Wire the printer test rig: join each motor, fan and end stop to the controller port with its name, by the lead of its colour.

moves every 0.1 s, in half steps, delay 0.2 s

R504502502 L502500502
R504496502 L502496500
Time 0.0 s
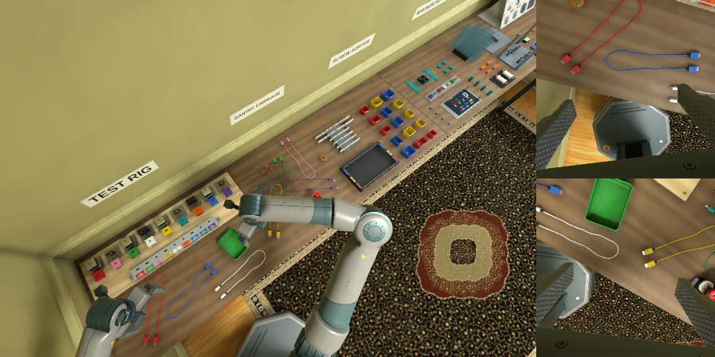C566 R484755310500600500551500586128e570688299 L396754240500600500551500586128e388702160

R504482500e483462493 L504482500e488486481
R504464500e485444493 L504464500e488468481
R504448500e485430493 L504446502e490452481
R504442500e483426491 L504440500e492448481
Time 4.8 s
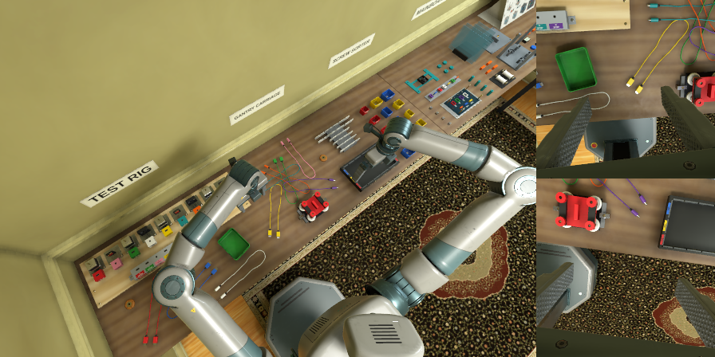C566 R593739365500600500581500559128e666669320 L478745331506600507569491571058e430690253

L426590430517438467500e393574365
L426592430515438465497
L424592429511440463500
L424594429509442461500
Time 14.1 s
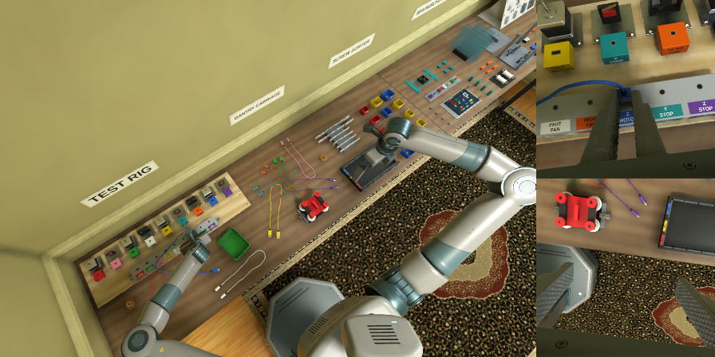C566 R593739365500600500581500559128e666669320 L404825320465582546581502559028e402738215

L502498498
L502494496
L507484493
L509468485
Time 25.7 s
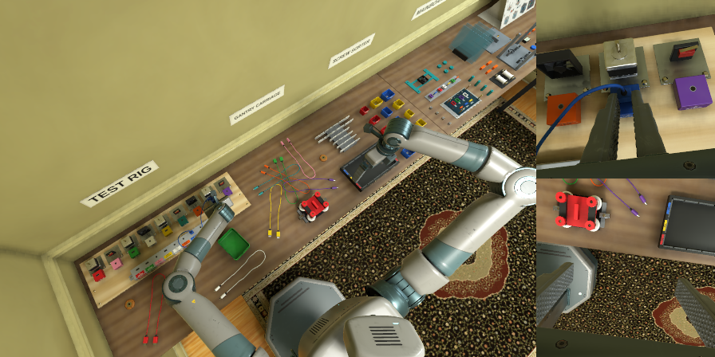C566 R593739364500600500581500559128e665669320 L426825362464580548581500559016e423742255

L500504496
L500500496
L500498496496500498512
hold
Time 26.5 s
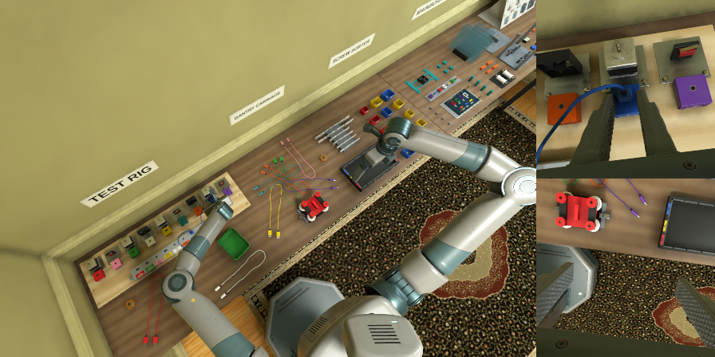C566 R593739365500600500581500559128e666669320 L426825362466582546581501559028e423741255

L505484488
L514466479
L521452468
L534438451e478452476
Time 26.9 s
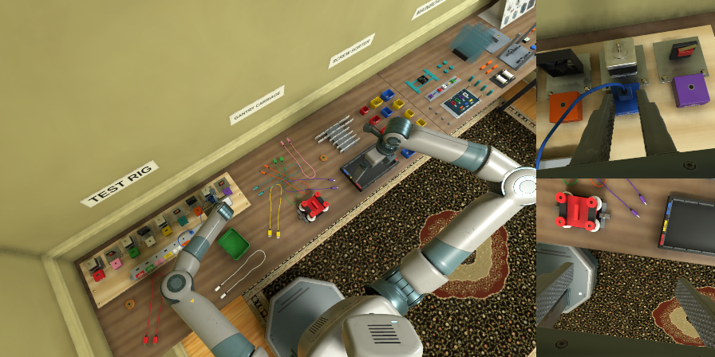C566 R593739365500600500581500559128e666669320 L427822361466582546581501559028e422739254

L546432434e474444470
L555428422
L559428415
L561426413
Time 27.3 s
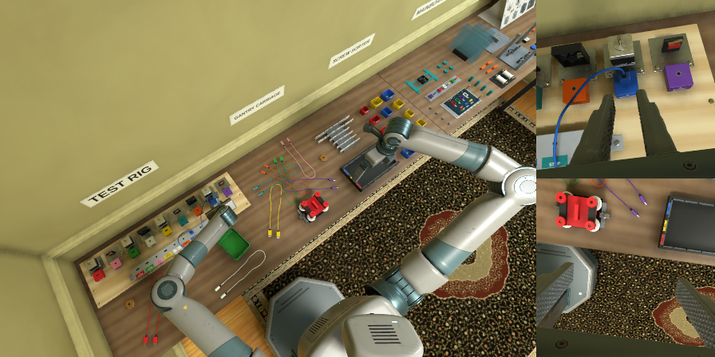C566 R593739364500600500581500559128e666669320 L434810350465582546581500559028e417730249

L562426411
L561430415
L557434420
L545448436
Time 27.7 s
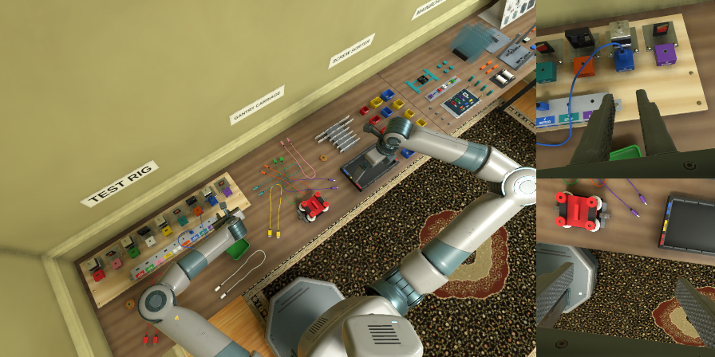C566 R593739365500600500581500559128e666669320 L445797335465581547581500559028e413721243

L530464452
L516482473
hold
hold
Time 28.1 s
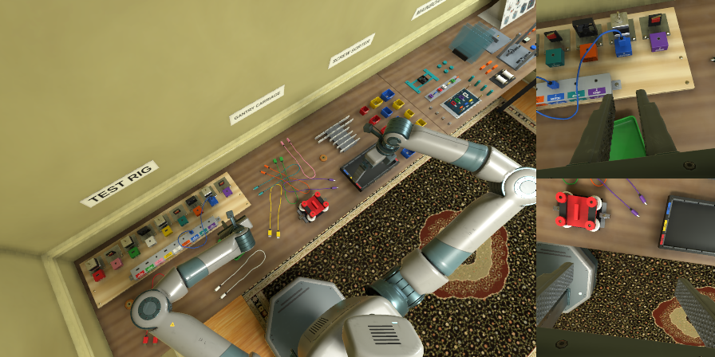C566 R593739364500600500581500559128e666669320 L451789327465582546581501559028e413716240

hold
L500502496
B501500500
B508500501
B520499501
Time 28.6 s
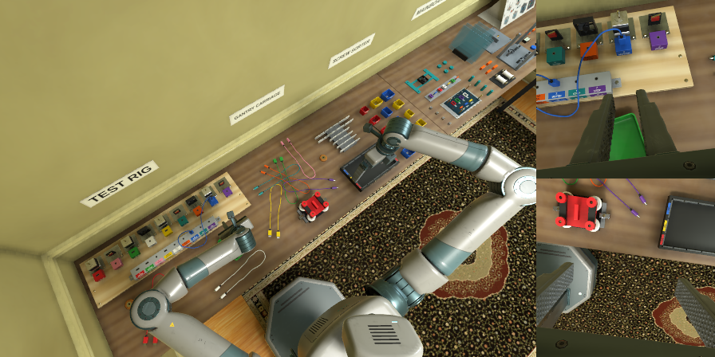C566 R593739365500600500581500559128e666669320 L452789326466582546581501559028e413716240

B530499501
B531499502
B523499502
hold
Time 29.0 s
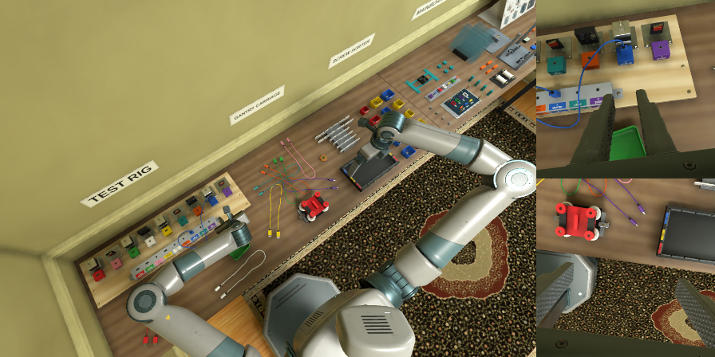C566 R588739372500600500581500559128e661669327 L446789333465582546580501559028e409716246

hold
hold
hold
hold
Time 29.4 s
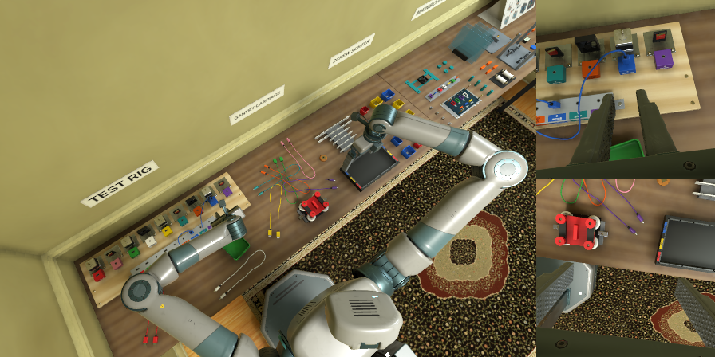C566 R586738374500600500581500559128e659669331 L445788335465582546580501560028e405715250

hold
hold
hold
hold
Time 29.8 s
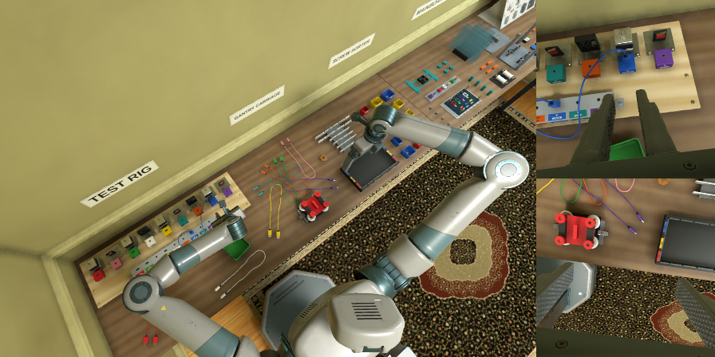C566 R584739376500600499581500559128e658669332 L443789337465582545580501560028e405716250

hold
hold
hold
L499506484492506505500
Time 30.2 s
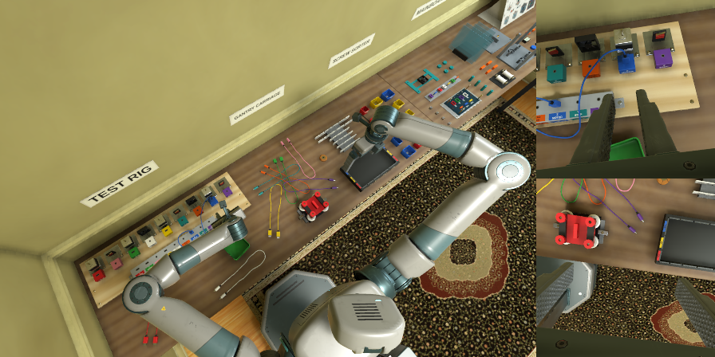C566 R585739376500600500581500559128e658669331 L444789336465582546580501560028e405716250

L499510464481512510500
L497518436464524517500
L497526411450532524500
L495534393438540527500
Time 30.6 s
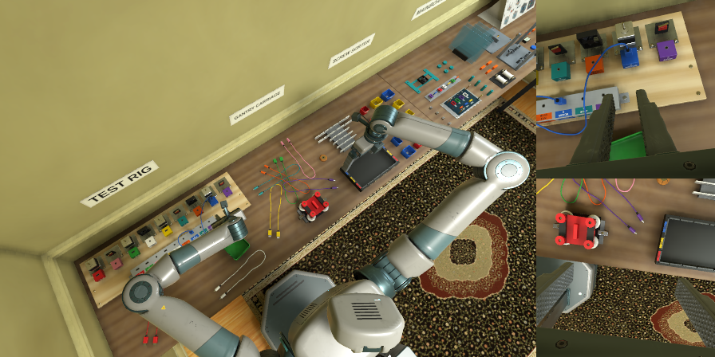C566 R585739376500600500581500559128e658669331 L444790331464584540584511553028e406713251

L493536385430544526500
L494536381426548522500
L494534379422548518500
L494534379423548514500
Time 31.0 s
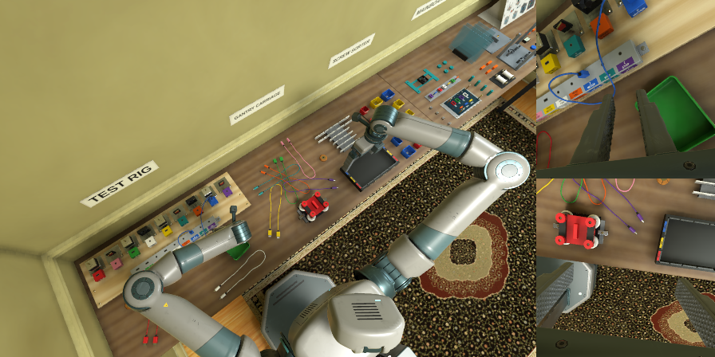C566 R585739376500600500581500559128e658669331 L443796312457589515590540519028e408708253

L494534379421546510500
L494534379421546506500
L496536379420544501500
L496540379418542495500e515530531
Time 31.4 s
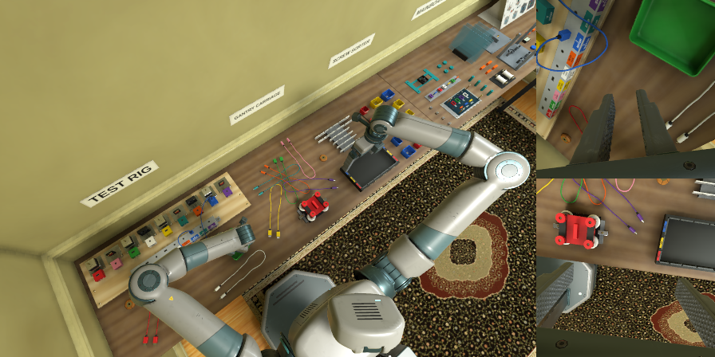C566 R585739376500600500581500559128e658669331 L442802291451586486585544471028e411708258

L496544381420540493500e513540531
L495550391427536490500e510552527
L496556407439528489500e510560525
L497562436456518492500
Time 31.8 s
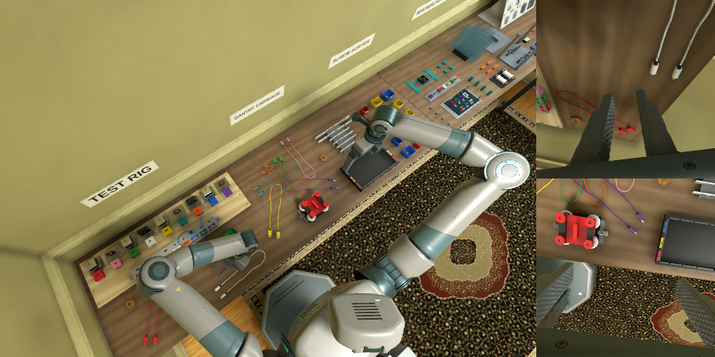C566 R585739376500600500581500559128e658669331 L441810270446574460574517435028e414715263

L499566462474510496500
L499558484
L498544494
L498526496
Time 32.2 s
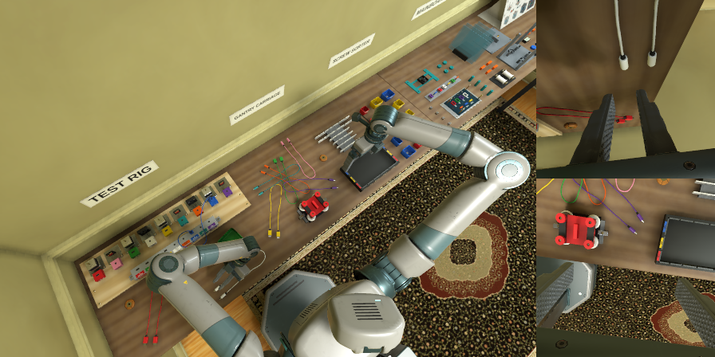C566 R585739376500600500581500559128e658669332 L441821262445566449568500427028e416726267

hold
hold
hold
L498510498
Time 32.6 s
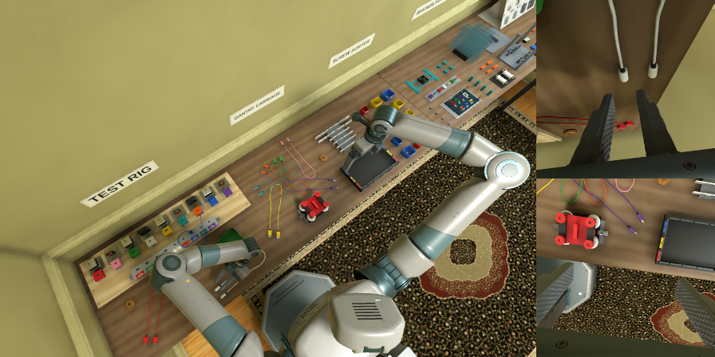C566 R585739376500600500581500559128e658669331 L440824261445566449568500427028e416729267

L495520494500502498500
L491534489
L489542487502502498500
L489540487
L491532489
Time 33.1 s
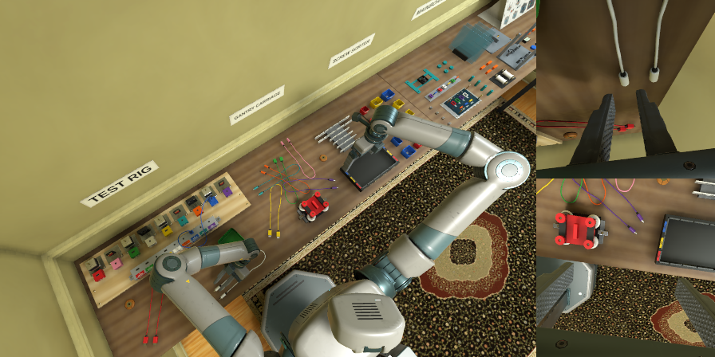C566 R585739376500600500581500559128e658669331 L439828261445567450567500426028e415732266

L495524494
L498516496
hold
L500504498500502500472
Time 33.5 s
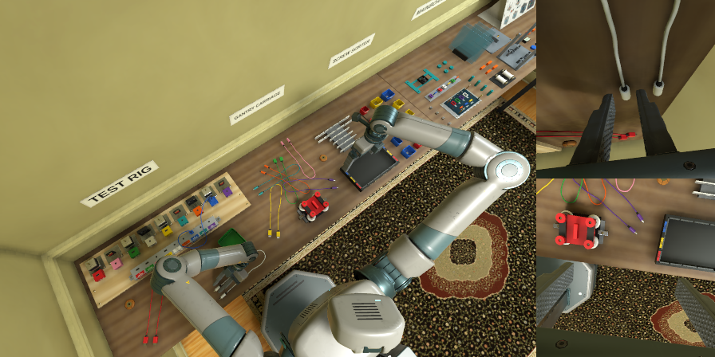C566 R585739376500600500581500559128e658669332 L438833259445567450567500426028e415735266

hold
L500502498500500500500
hold
L498500498
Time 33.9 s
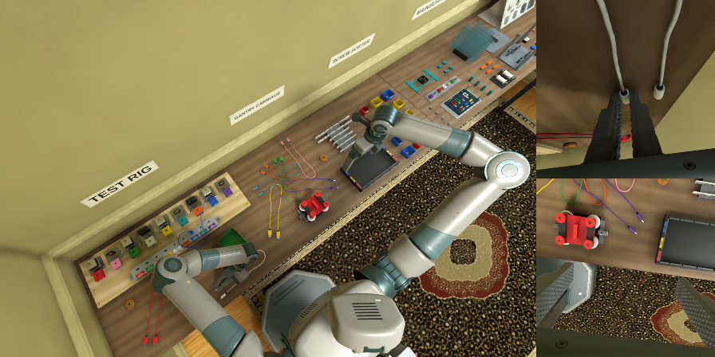C566 R585739376500600500581500559128e658669332 L438833259445567451567500425011e415736266

L498490498
L498476498
L496454502506498500500
L487436509516494503500
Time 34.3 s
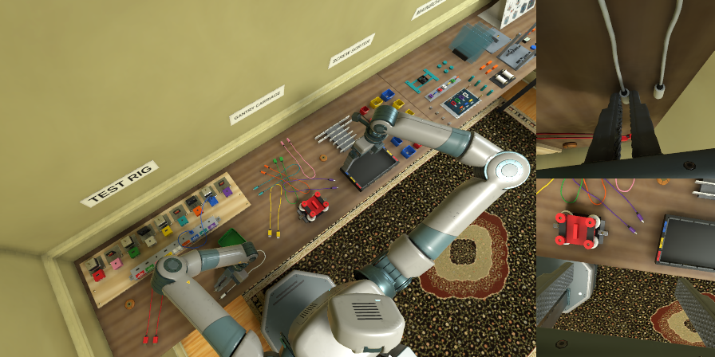C566 R585739376500600500581500559128e658669332 L438832259445567450567500426010e414734265

L470424524534486507500
L453420536553478510500
L438422551571468512500
L427426560583462511500
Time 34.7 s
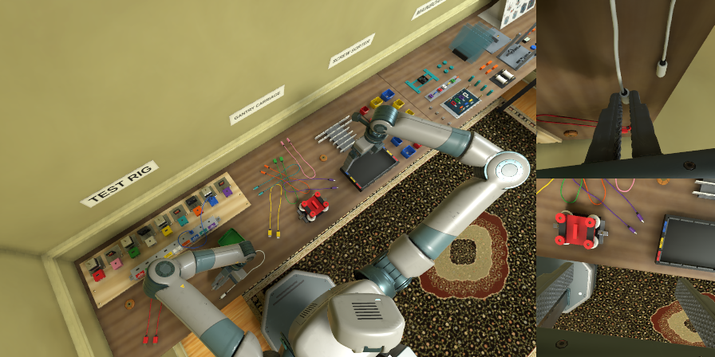C566 R585739376500600500581500559128e658669332 L435821262446572457570511430010e409721257

L418438569588456507500e443438361
L414452573590454503500
L409470579591454497500
L405486580591454493500
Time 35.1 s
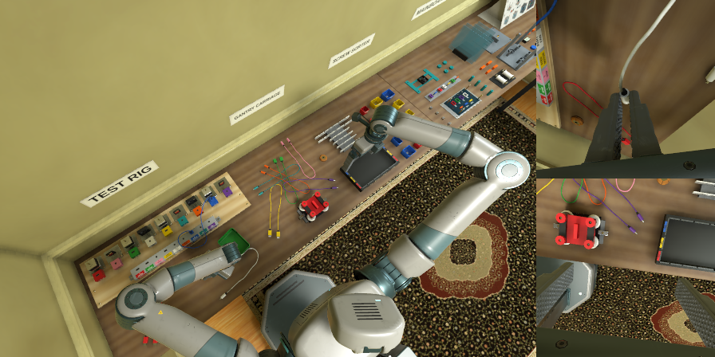C566 R585739376500600500581500559128e658669332 L423809272448583480581541458010e401711240

L403500584589454487500
L401508584588454481500
L401514584586454475500
L405520580585456471500e490568401
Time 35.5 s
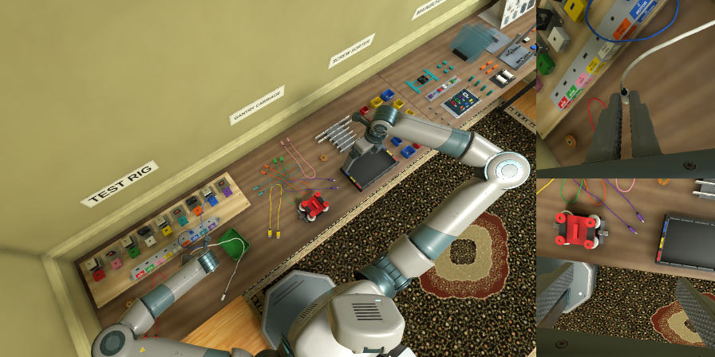C566 R585739376500600500581500559128e658669332 L405805289453587517588545515010e392717209

L416530569575464472500e496564427
L433542555560472475500
L459556535540482483500
L480566518521492492500
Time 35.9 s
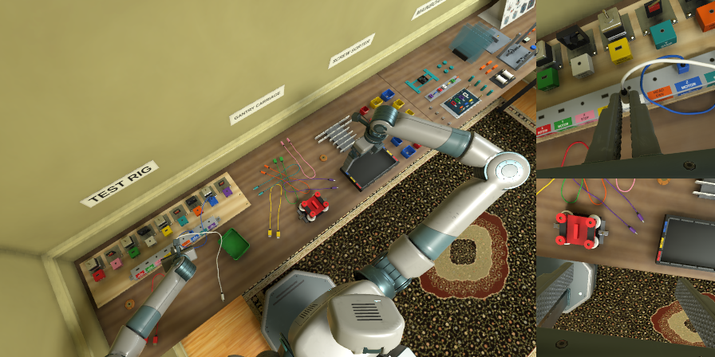C566 R585738375500600500581500559128e658669332 L388808303459578546584513553010e391729195

L495562508508498497500
L502548502
L502526498
hold
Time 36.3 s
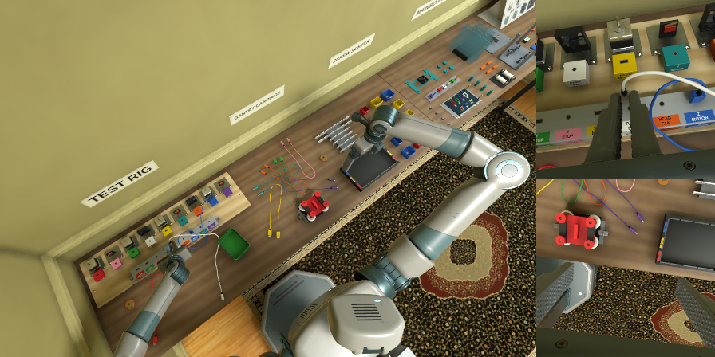C566 R585739376500600500581500559128e658669332 L384819307460574554581500559010e391736194

L502504498
hold
hold
hold
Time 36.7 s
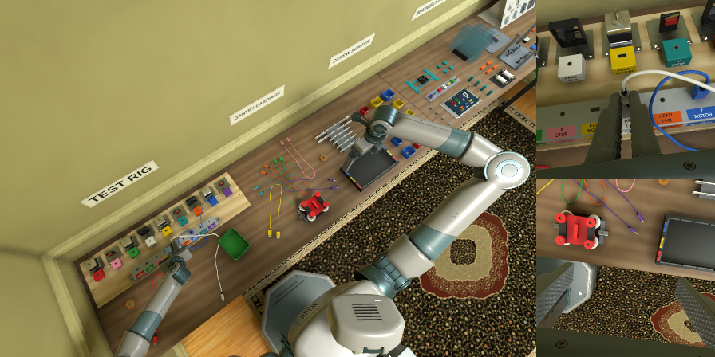C566 R585739375500600500581500559128e658669332 L384821306460574554581500559010e391737195

hold
L502500500
hold
hold
hold
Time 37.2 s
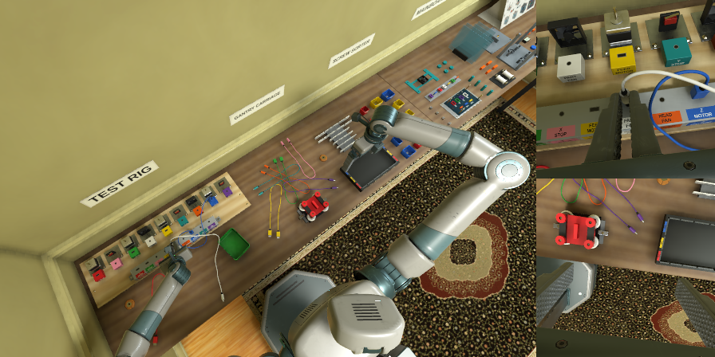C566 R585739376500600500581500559128e658669332 L384821307460574554581500559010e391737195

L502504498
L504508496500498500500
L504514494
L502520494
L502524494
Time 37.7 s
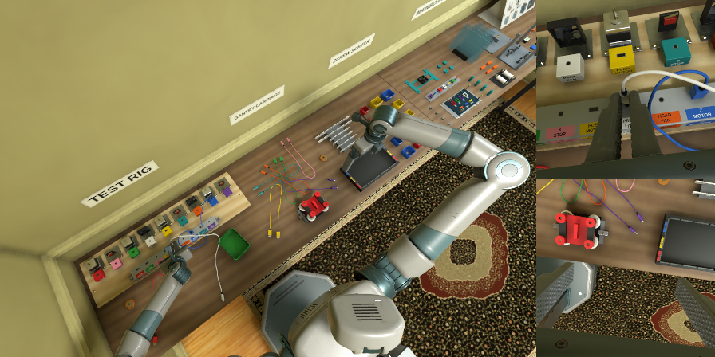C566 R585739376500600500581500559128e658669332 L385821307460574554581500559010e391737195

L502528494
L502530494
L503534492
hold
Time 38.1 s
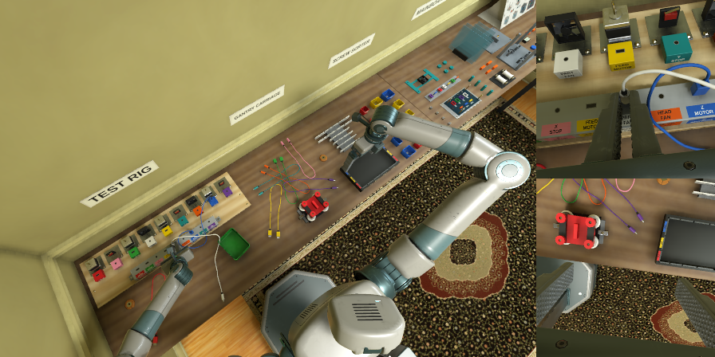C566 R585739375500600500581500559128e658669332 L385824306459573555580500559011e391740195

hold
hold
hold
L502514496
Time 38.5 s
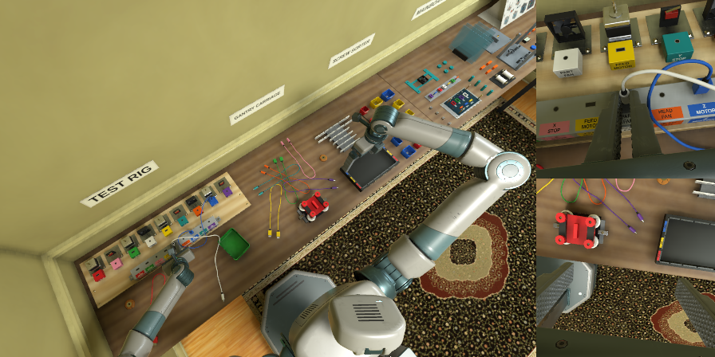C566 R585739375500600500581500559128e658669332 L385825306458572556580500560011e391741195

L502504498
L502502498
L502500498498502498513
hold
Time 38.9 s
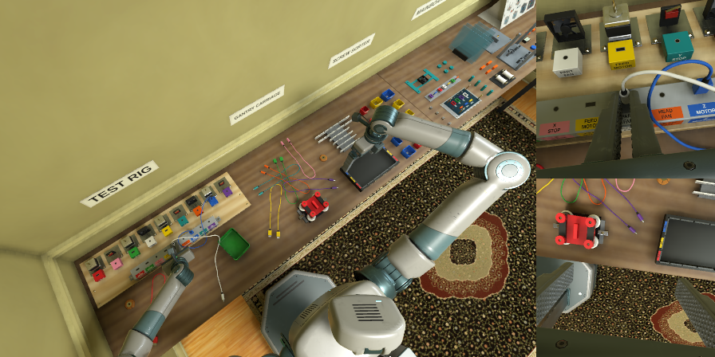C566 R585739376500600500581500559128e658669332 L385825306459573554580500560011e391740196

L502498498500500498500
hold
hold
L500500498
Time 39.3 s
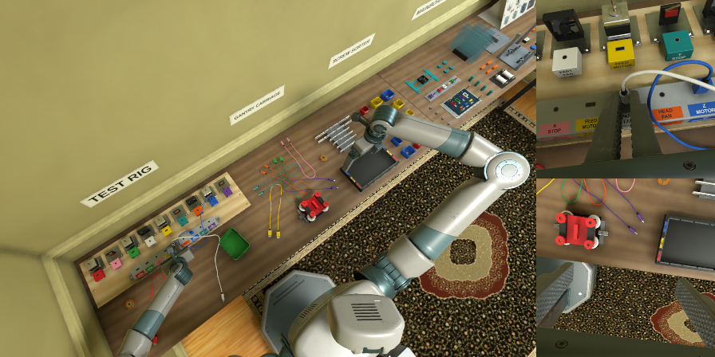C566 R585739376500600500581500559128e658669332 L385825306460574554581500559011e391740195

hold
L502496494
L507486489
L514466481
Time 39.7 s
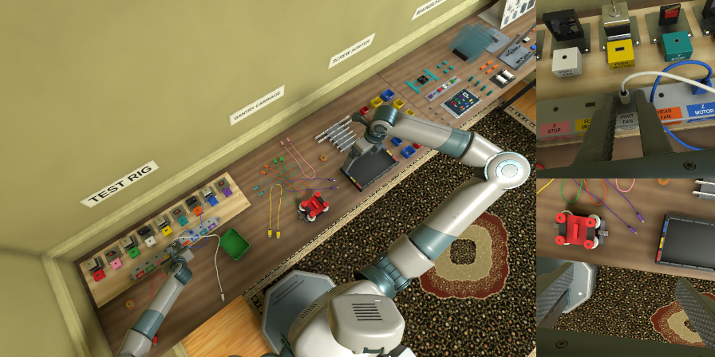C566 R585739376500600500581500559128e658669332 L385824306460574554580500559024e391739195

L518448473e498466472
L525430466496500500500
L531420460490502497500
L548420452475504492500
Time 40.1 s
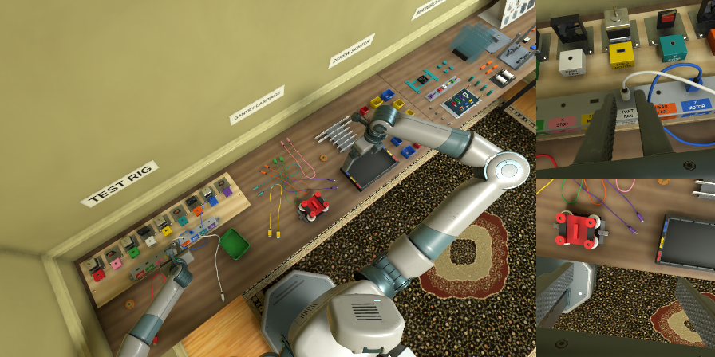C566 R585739376500600500581500559128e658669331 L388816302460574554581500559024e391734190

L565430439457506486503
L584448427438508479500
L599466416424512472500e504414575
L606484410417514465500e506428595
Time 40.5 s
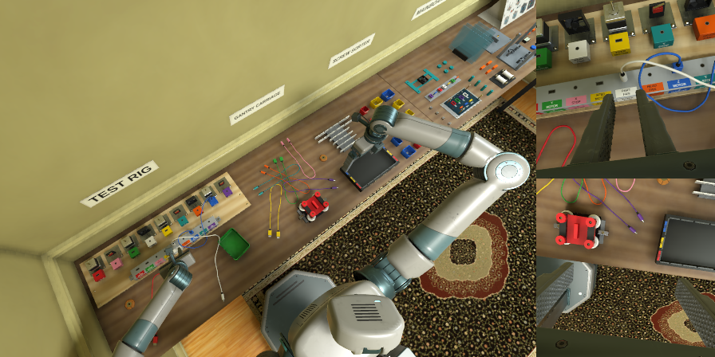C566 R585738375500600500581500559128e658669331 L398803292467587537582507556027e391723190

L608498409415514463500e509448609
L608514409415514461500e511476615
L608524409417514459500e514502622
L608534409417514457500e516526622
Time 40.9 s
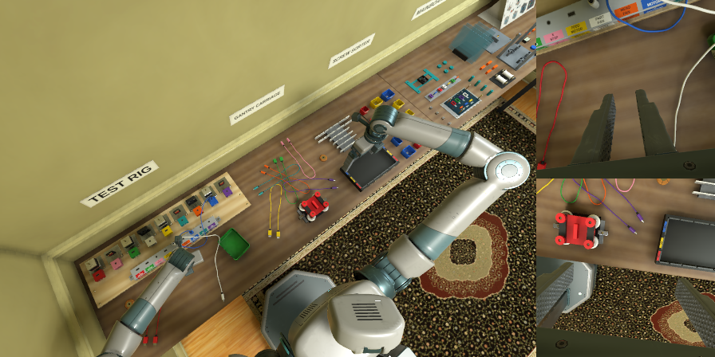C566 R585739376500600500581500559128e658669332 L416802276489599491589514543027e392713207

L606542410419512455500e518548618
L599552418427510458500e519566606
L586562429437508461500e519580588
L560570449456506472500
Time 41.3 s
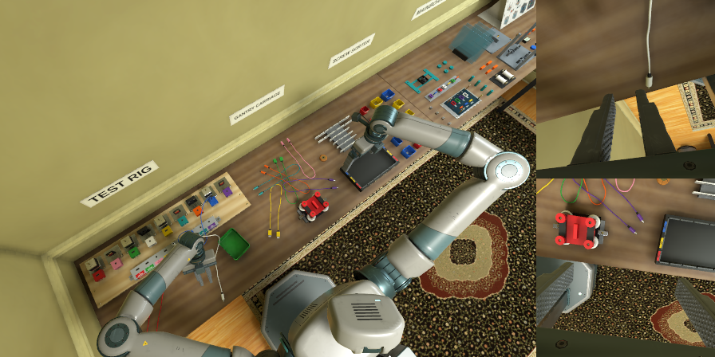C566 R585739376500600500581500559128e658669331 L433807263508586450595509531027e394717222

L537572467473502482500
L518562481
L507548491496500498500
L500528496
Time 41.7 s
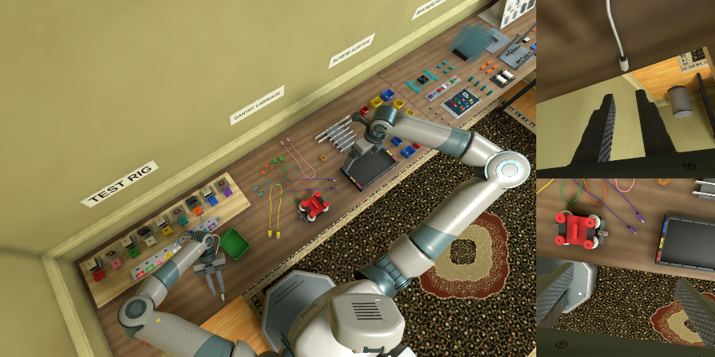C566 R585739376500600500581500559128e658669332 L443819254519568429596501527027e397731235

hold
hold
hold
hold
